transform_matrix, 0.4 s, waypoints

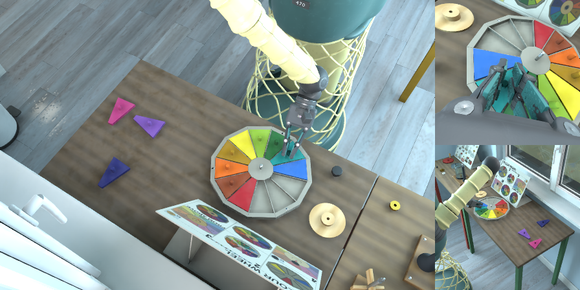R 579 183 859, 73 12 -68, 15 -99 -1, 13. Camera 1171 336 1977, -39 -28 -88, -53 85 -4
matrix: 0.669 0.154 0.727 0.579 0.100 -0.988 0.118 0.183 0.736 -0.006 -0.676 0.859; gripper: 0.013

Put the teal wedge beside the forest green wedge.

matrix: 0.670 0.153 0.726 0.580 0.100 -0.988 0.116 0.182 0.736 -0.005 -0.677 0.857; gripper: 0.032
